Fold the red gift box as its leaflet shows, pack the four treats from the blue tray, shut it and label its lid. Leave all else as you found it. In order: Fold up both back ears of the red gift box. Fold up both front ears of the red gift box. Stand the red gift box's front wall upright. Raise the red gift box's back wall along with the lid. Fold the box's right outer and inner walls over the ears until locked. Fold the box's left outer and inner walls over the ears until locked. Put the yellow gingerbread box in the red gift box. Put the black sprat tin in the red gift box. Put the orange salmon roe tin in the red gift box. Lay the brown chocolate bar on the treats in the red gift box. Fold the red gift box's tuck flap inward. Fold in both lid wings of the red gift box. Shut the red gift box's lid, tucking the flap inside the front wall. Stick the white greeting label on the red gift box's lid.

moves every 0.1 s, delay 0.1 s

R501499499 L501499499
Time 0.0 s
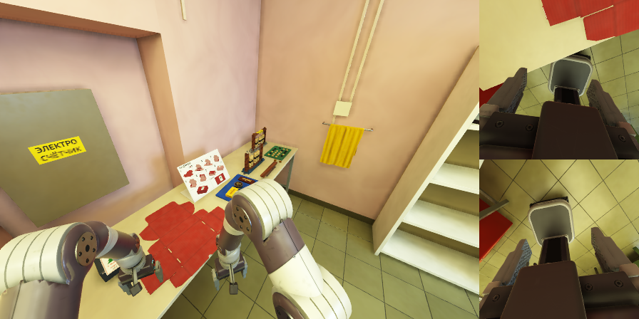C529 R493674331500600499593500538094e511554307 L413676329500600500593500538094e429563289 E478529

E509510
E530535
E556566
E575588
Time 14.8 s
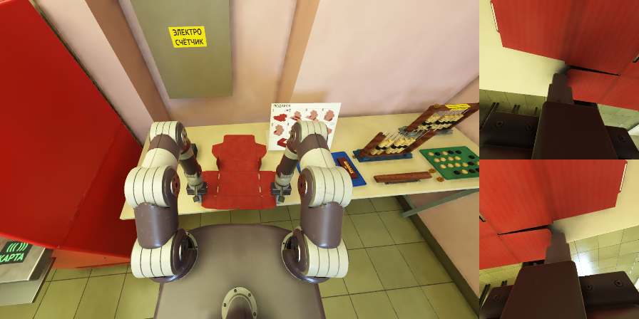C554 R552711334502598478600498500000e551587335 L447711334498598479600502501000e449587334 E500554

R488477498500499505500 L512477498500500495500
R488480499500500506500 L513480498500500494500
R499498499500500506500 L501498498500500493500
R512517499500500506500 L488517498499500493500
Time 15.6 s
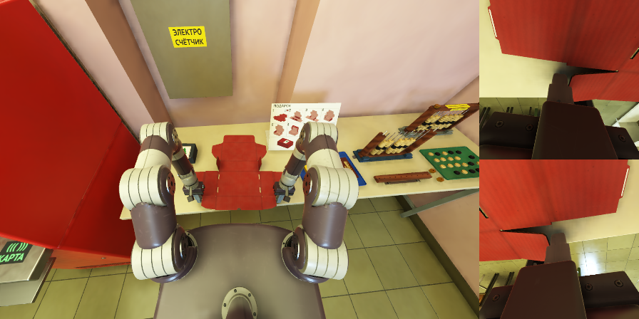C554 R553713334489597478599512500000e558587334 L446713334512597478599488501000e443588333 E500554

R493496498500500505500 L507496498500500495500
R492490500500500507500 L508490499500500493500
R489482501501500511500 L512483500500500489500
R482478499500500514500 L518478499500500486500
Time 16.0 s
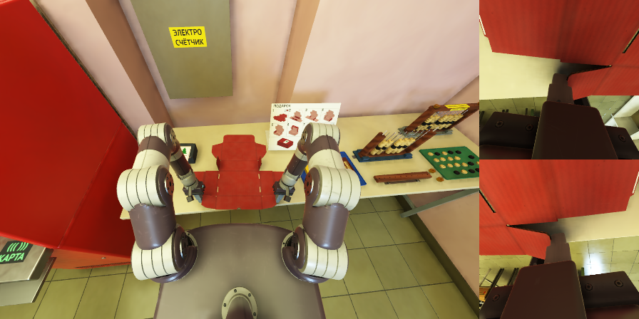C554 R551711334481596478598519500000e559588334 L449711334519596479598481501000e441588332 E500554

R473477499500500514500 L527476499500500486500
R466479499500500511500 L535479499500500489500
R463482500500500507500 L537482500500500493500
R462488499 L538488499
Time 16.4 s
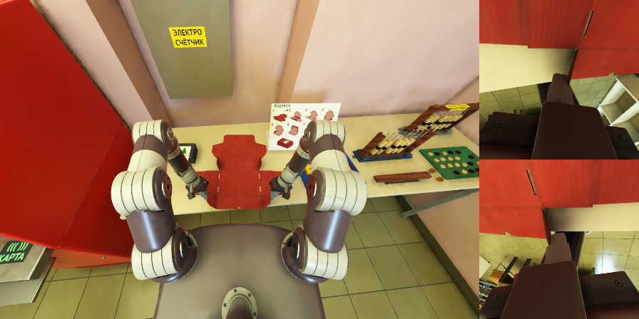C554 R540702334466591478594535500000e559582330 L460702335535592479594465501000e442582329 E500554

R462497498 L538497498
R463506498 L537506498
R467516499 L533516499
R472523500 L528523500
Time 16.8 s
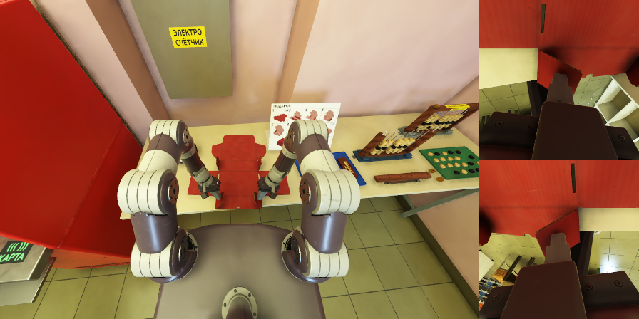C554 R524702334465591478593536500000e547581330 L476702335536591479593464501000e454581329 E500554

R481524500 L519524500
R490518499501500501500 L510518499
R502498499503496502500 L498499499502504498500
R511480499504491502500 L489481499504509497500
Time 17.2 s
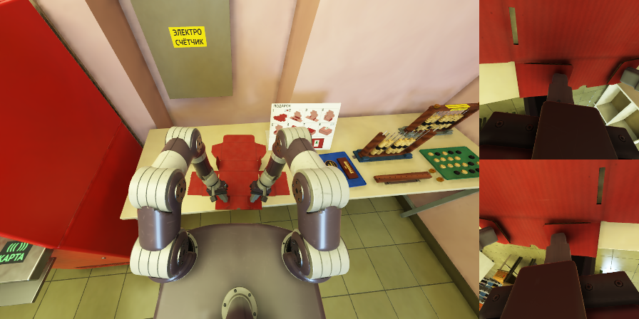C554 R517710334464591478593537501000e540590332 L482710334536591479593463500000e460590331 E500554

R517475500506486503500 L484475499506513497500
R519477502507484504500 L482478499506516498500
R518481506507483504500 L483482499506517500500
R517484510508482503500 L485485499507518502500
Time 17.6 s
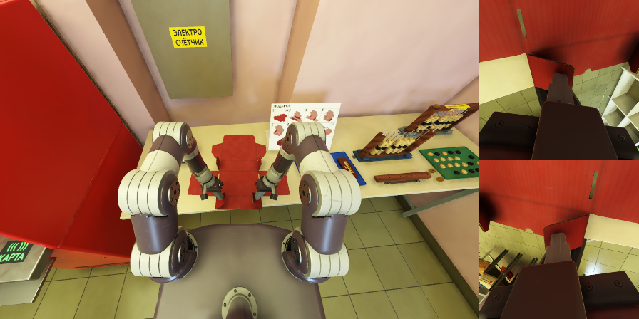C554 R524701335463591479588541523000e546582329 L476701335535591479590461479000e456582329 E500554

R514487512509482503500 L486487499507518503500
R510488514509483504500 L487488499506518504500
R503492515510484504500 L488488499506518504500
R497495516510484504500 L490490499506518504500
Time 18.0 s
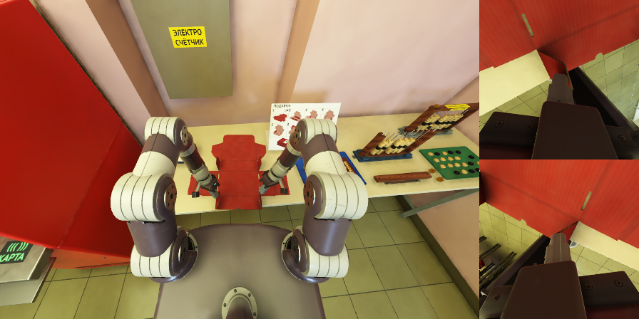C554 R529696341463591482577541549000e550578327 L470696334526595480582468453000e455576325 E500554

R490498517510484505500 L492493499506518503500
R485501518511484506500 L495495499505518502500
R482502518511485506500 L497498499504518502500
R481502517511485506500 L499499499504518502540
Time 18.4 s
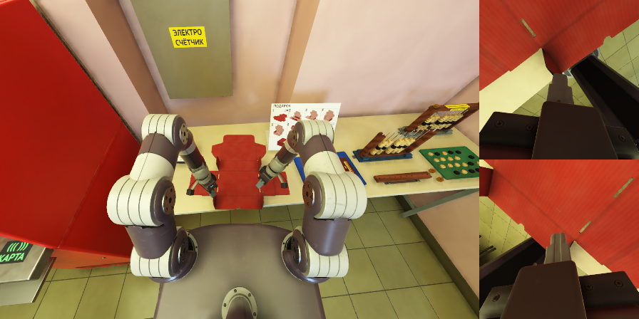C554 R524696348460591486560537571000e549579327 L467693334518597482568475431000e456571323 E500554

R480503517511485506500 L500500498504519502540
R479503518512485506540 L501500498504519502540
R475505517512485506540 L501500499503519502540
R471507516512485506540 L500501499503519502540
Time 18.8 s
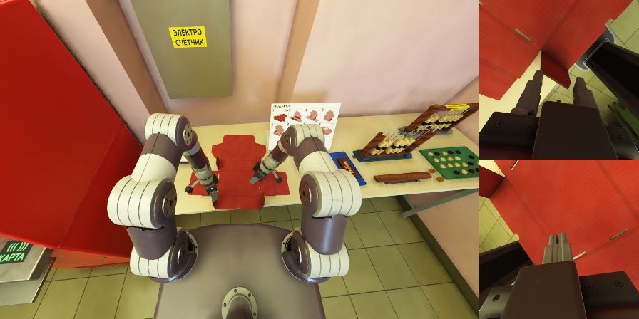C554 R516697356455589491539529587018e545584329 L467693334510598484547481414062e459571322 E500554

R466509514512486506527 L500501499504518501517
R463511513513486506500e481519504 L500500498504518501500
R461512512513486506500e480519505 L500500499504518502500
R461511512512486506500e481522503 L501500499503518502500e508498502
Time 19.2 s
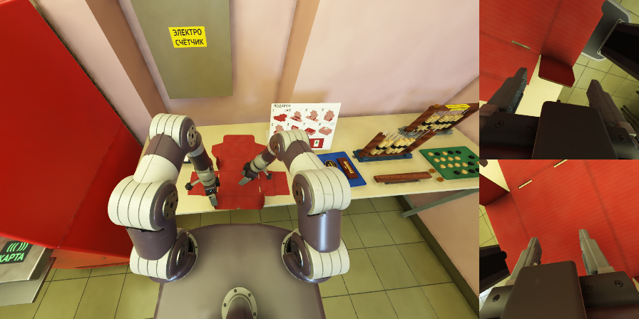C554 R502701362449586496517515597060e539591330 L467694334504599487523486404094e462570321 E500554

R465510511511488505500 L501500499503516501500
R471508510510490505500 L501500499502514501500
R483505505506494503500 L500500499501508501500
hold
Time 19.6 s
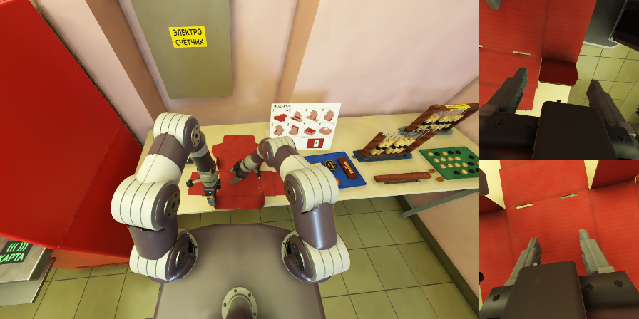C554 R488706366443582498500502600060e532599330 L468694334500600490501490400094e465570321 E500554

hold
hold
hold
R490505499 L501512498501500500500
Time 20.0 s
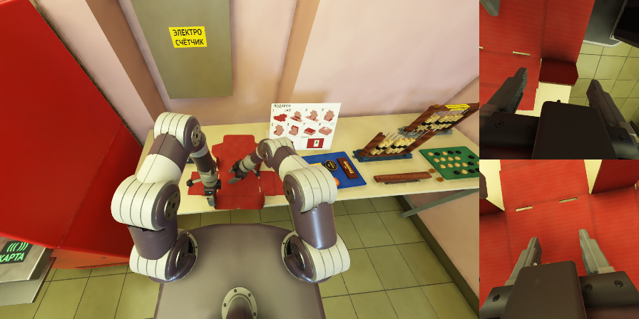C554 R487706367443582499499501600060e531600330 L468694334499600490501490400094e465570321 E500554

R481511499501501500500 L501524497502500499500
R478515499 L500529498
R480514499501500501500 L500526502
R487513499 L501514507
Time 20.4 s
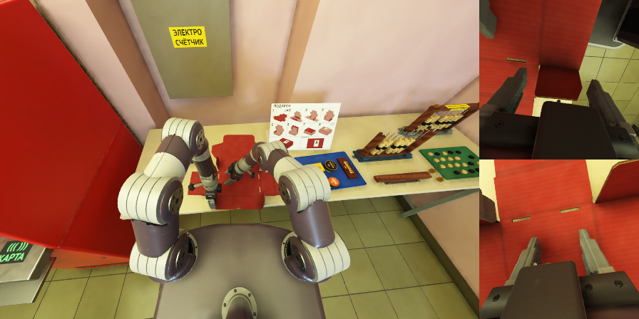C554 R480711366443582500500500600060e527604330 L468703334500600492501492400094e466576324 E500554

R494512499 L501500511502500499500
L500490513503500498500
R498512498 L499486514504500497500
L499483517505500496500
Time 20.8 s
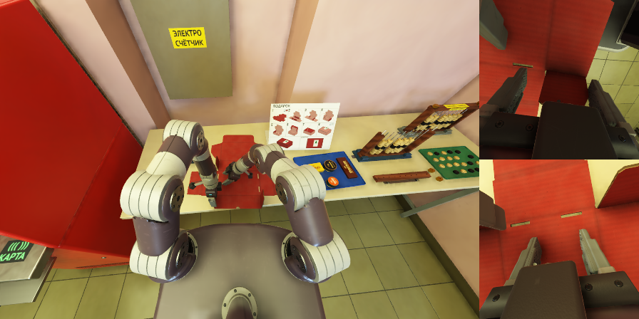C554 R478712368442581499499500600060e524608332 L467704339502600494501494400094e464579327 E500554

L499482521506499495500
L499483525505500495500
L499485529503500495493
L499489532
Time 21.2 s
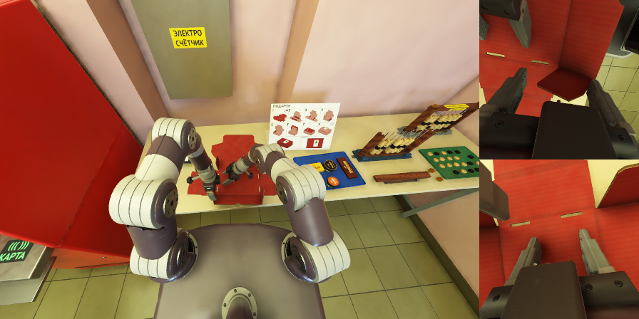C554 R478712368442581499499500600060e525608332 L467696346508600499501499400094e461574324 E500554

L499493535503500499491
L499499534503500499500
R498510498501501499505 L500505533
R502501494 L499507528
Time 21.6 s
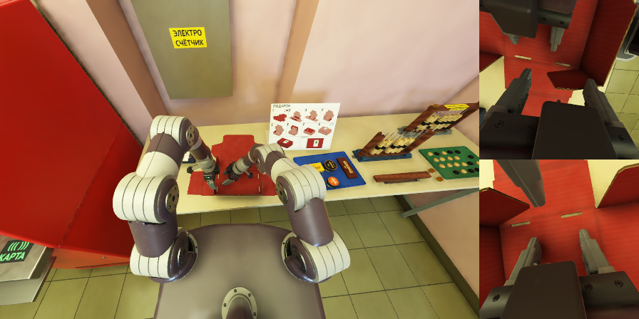C554 R478712368442581499499500600060e525608332 L467694357511599499501499400080e459574326 E500554

R508490489500500498500 L499508523
R516473482500500497500 L500505512
R521457480501500496489
R523452476500500496500 L501502500
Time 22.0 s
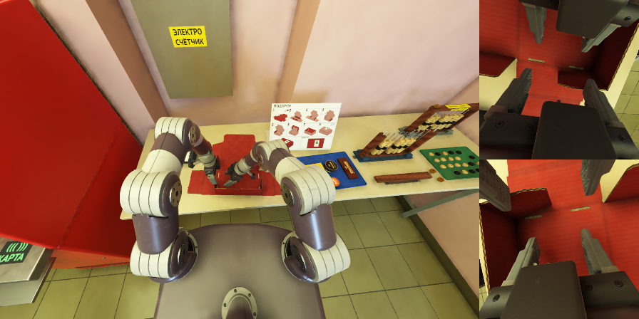C554 R483705362445583500500500600064e527601328 L467696363511599498501498400081e459579328 E500554

R522456473500500496490
R517471463499499497500
R508490454499499497490
R495514463
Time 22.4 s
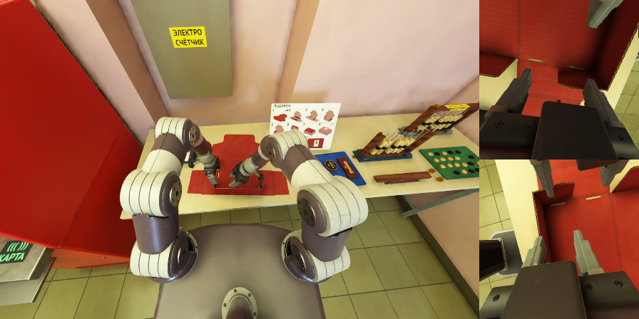C554 R490690350449586501500499600034e531581319 L467696364511599499501499400080e459579329 E500554

R486531478499500499496e485522501
R484534491e485527507 Le500502501
R488525497
R493512499
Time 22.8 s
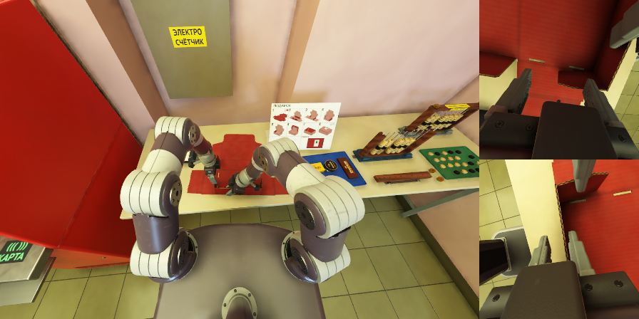C554 R485700342450587500500500600030e527586316 L467695364511599499501499400081e459578329 E500554

R497504499
hold
hold
R501499499500500500470
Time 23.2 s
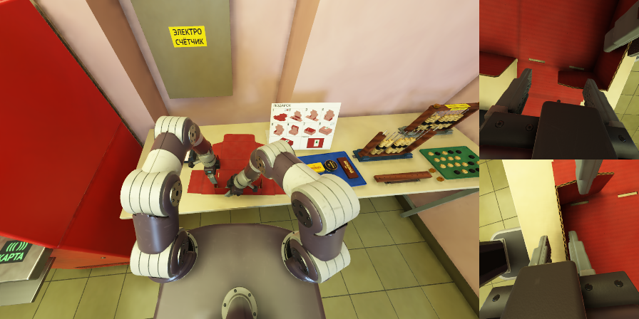C554 R484703342450587500500500600030e525589317 L467695364511599499501499400080e459578329 E500554

hold
R500500499
R501501497500499500500
hold
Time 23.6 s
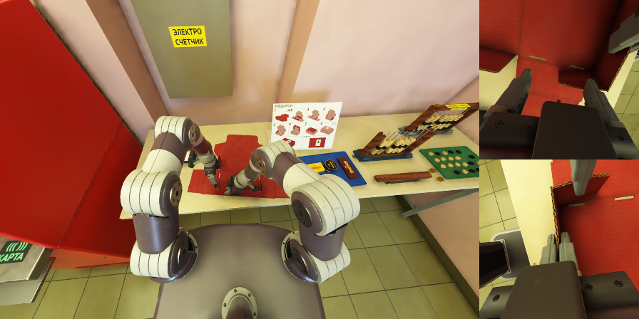C554 R484702342450586501501500600008e525589317 L467695364511599499501498400081e459578329 E500554

hold
L500500502502500500513
R500502497 L500493504
R500502498 L501486507503500501500
R500504498 L501486524504500503500
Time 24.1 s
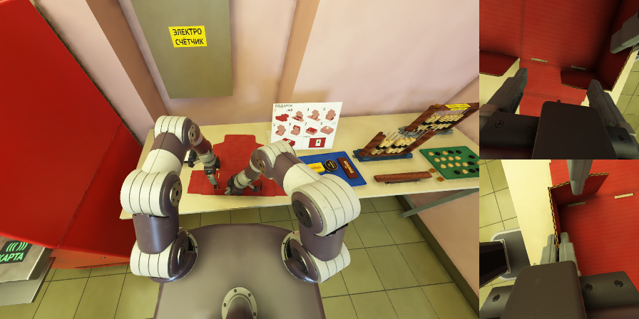C554 R484702342450586500501500600007e525589316 L467694364511599499501499400094e459577329 E500554

R500505499 L501492540504500505500
L501498550505500506500
L501499549505500505500
L500499539504499504500
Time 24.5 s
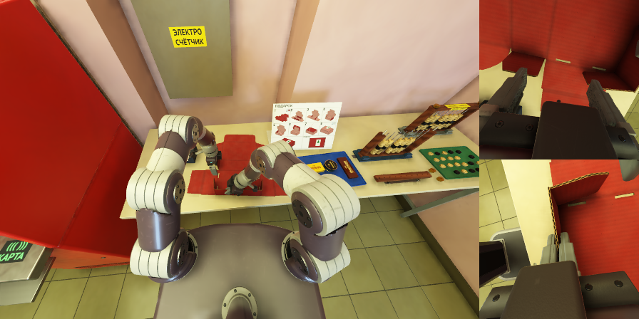C554 R484703342450587501500500600007e525589317 L467690379505600505501505400094e461580332 E500554

R500505498 L500499527503499503500
L500500514503500502500
L501500505
hold
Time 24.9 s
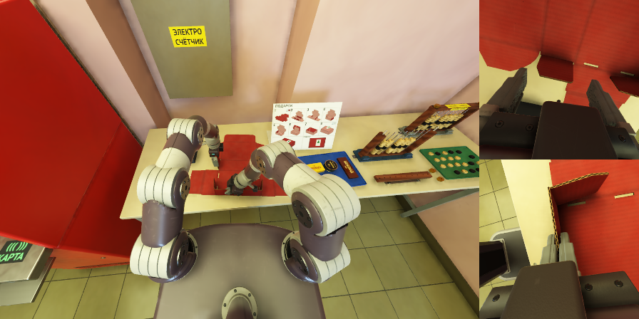C554 R484703342450587501501500600007e525589316 L467690391500600509501509400094e462586336 E500554

L500499500500500500500
hold
hold
L500509502500501500500
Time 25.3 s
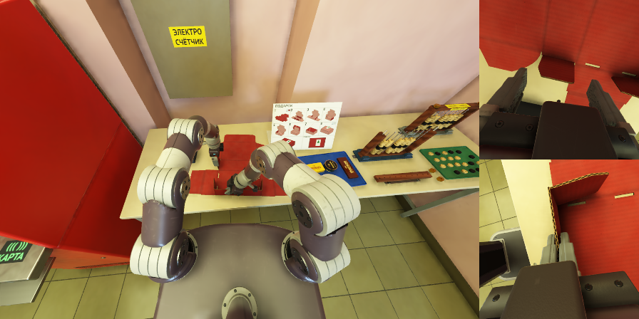C554 R484702342450587501500500600007e525589316 L467690392500600509501509400094e462586336 E500554

L500519505500503500500
L499529504
L499533500
L500527494
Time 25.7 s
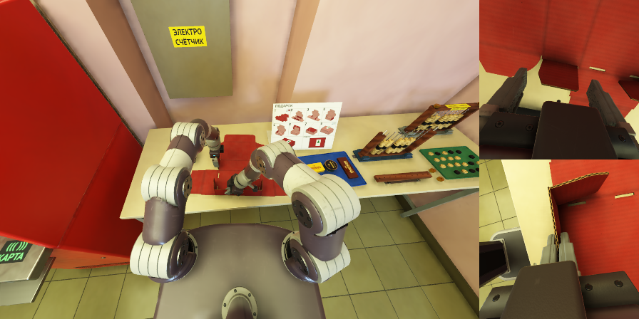C554 R484702342450587501501500600007e525589316 L467697393500600509498509400094e462592338 E500554

L500515490500500500500
L500500489499500499500
L500490487497500498500
L500485484495500497500
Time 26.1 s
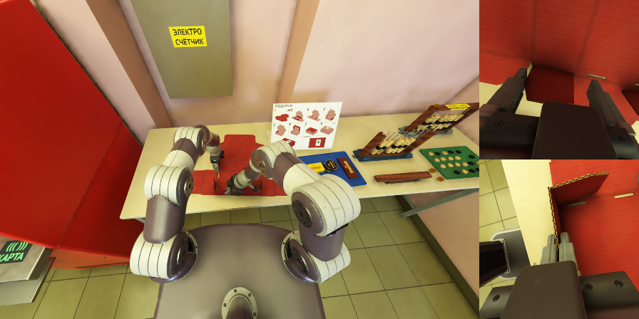C554 R484703342450587501500500600007e525589316 L467704391501600508498508400094e462596339 E500554

L499484481494500496500
L499484478494500495500
L499485474495500495490
L499487469496500496500
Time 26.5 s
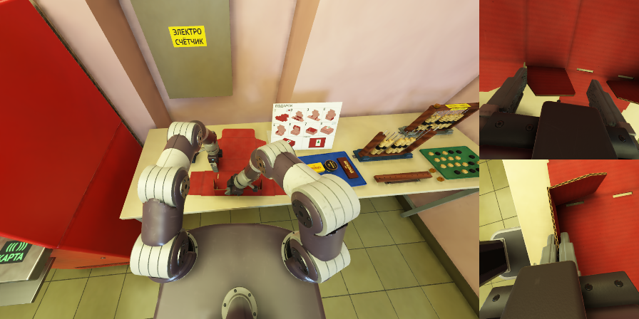C554 R484703342450587500499500600007e525589316 L467697385506600504498504400094e460589336 E500554

L498491465496500497480
L498499464
L498506464496500500497
L499511469496500500500
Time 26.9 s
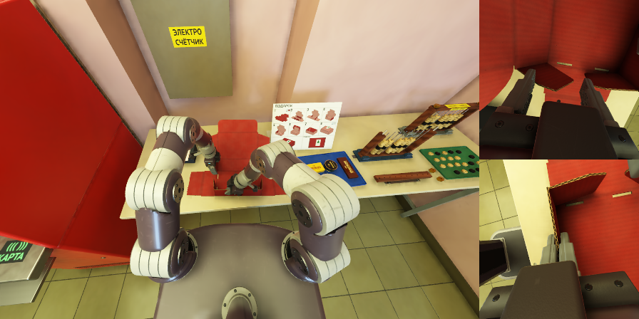C554 R484703342450587500499500600007e525589317 L466692375510599503498504400070e458579331 E500554

L499513474496500500492
L499512482
L500508490
L503506494
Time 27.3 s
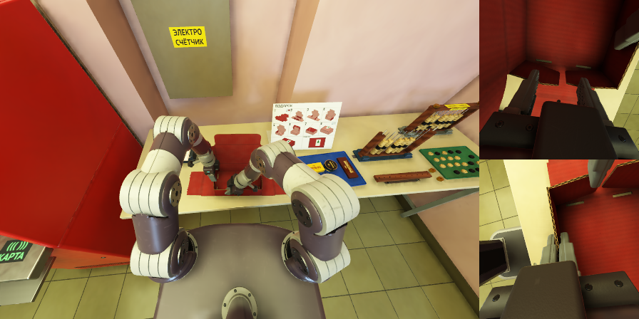C554 R484703342450587500499500600007e525589317 L466695365510599502498502400060e458578329 E500554

L506505495
L505505495
hold
hold
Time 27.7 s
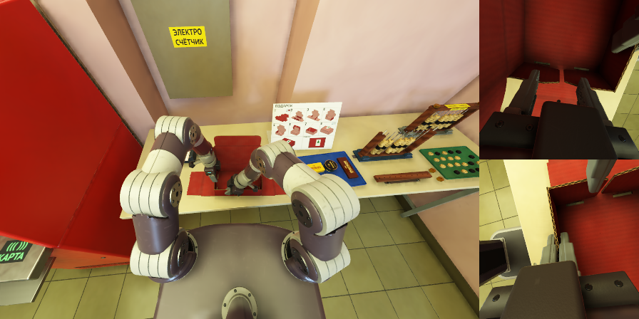C554 R484703342450587500499500600007e525589317 L468695364510600501498502400059e459577329 E500554

L501505496
R499505500500501500528
R498505500
R497500499500500500500
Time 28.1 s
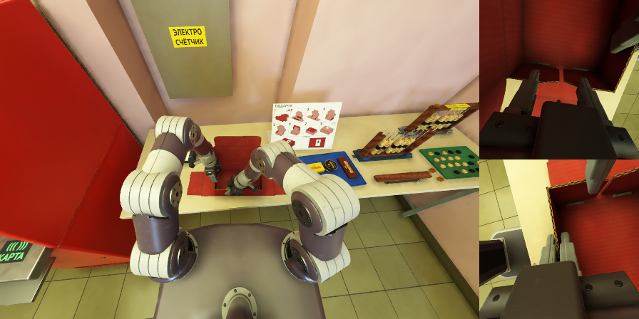C554 R484703342450587500500500600024e525590317 L468695364510600501498501400060e460577329 E500554

R502488498500500499500
R508477498500500497500
R514466499500500495500
R520461501500501492500
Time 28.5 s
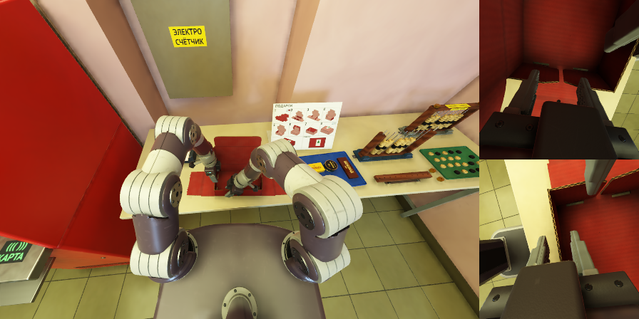C554 R485699341452588500500500600035e525585315 L468695364510599501498501400060e460577328 E500554

R533470507498508487500
R547484514496516482500
R555492518495521480500
R557493517495522479500
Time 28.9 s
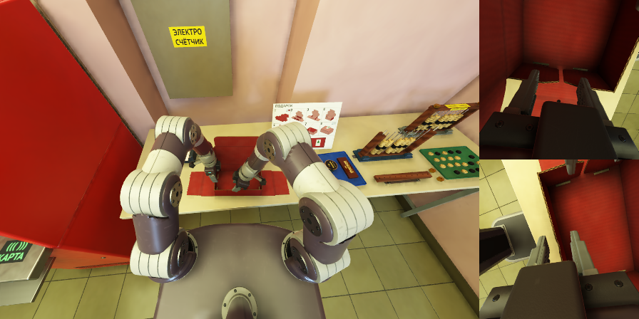C554 R498687345468595502511501599035e528570316 L468695364510600500498501400060e460577329 E500554

R558495515495522480500
R558497515497523482465
R557499516504526490500
R556499517512529498500
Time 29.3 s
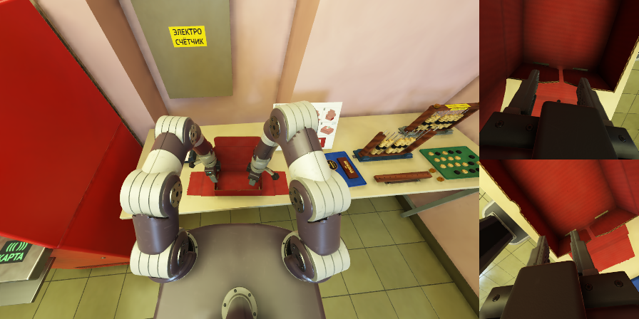C554 R521685351494600502542501591031e532563324 L468695364510599500498501400060e460577328 E500554

R555500517517531503500
R555502517518531503500
R555507517518529503500
R556514515518528503500
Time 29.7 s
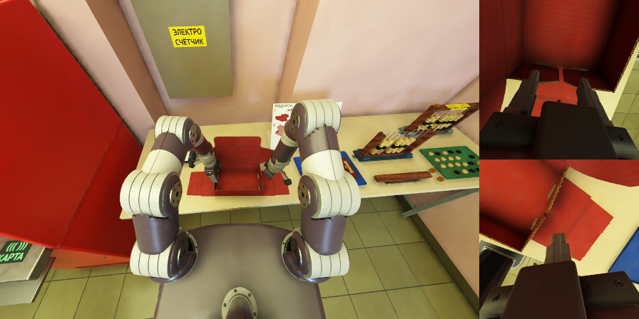C554 R543686359498597523576486564000e545563325 L468695364510600500498501400060e459577329 E500554

R552522514518526503500
R548527513518525504500
R543529511514524509500
R538528509509521515500
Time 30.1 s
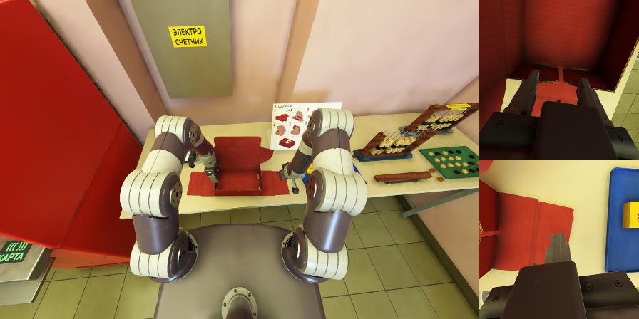C554 R564694366506589545594480527000e559574330 L468695364510600500498501400060e459577328 E500554

R529523506506516516500
R521516503504511512500
R511507501502506506500
hold
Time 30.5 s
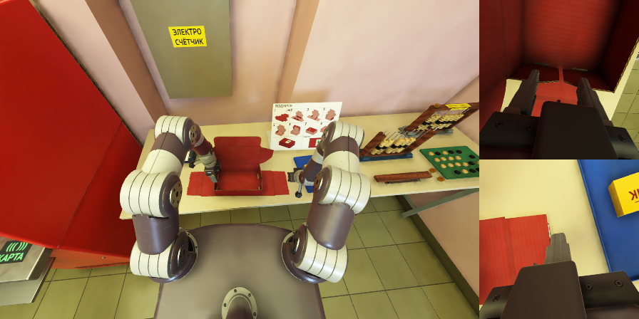C554 R576704369500585553600498503000e573586332 L467695363510600500498501400060e459577328 E500554

R499499500500501500500
hold
R499501500500500500500
R497507500
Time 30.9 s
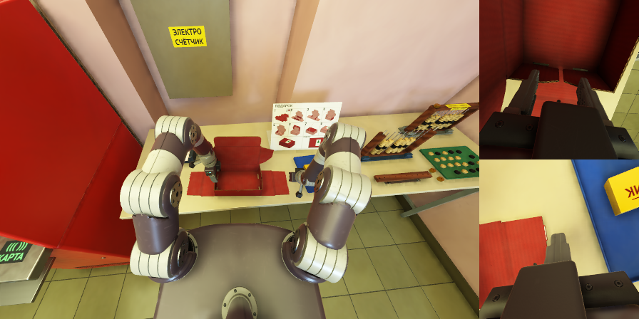C554 R577705369500585553600500500000e575586332 L468695364510600500498501400060e459577328 E500554

R494512501
R493514502
R495513502
R496512501
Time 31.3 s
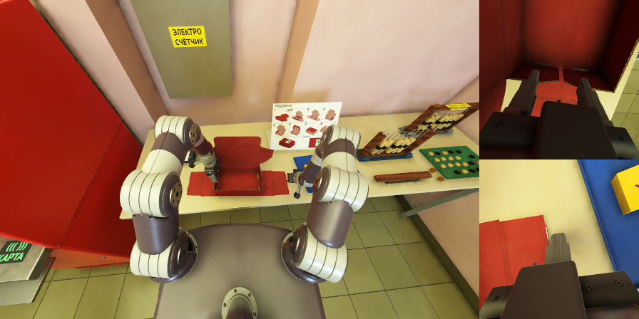C554 R575709370500585553600500500000e574591333 L468695364510600500498501400060e459577328 E500554

R497510499
R499505499
R499505499
hold
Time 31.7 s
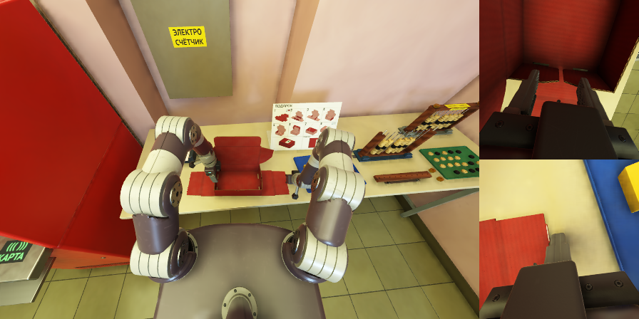C554 R575712371500584554600500500000e573594335 L468695364510599501498501400060e459578329 E500554

hold
R498504499499499501500
R497502499
R493501499
R489501499
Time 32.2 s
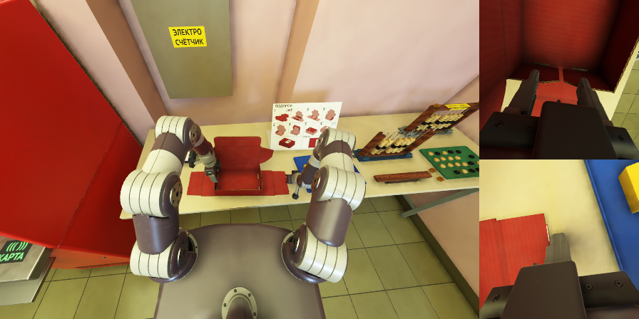C554 R575712370499585553600500501000e573594335 L468695364510600500498501400060e459578329 E500554

R489501500500500500500
R491500500
R494497500
R494491500
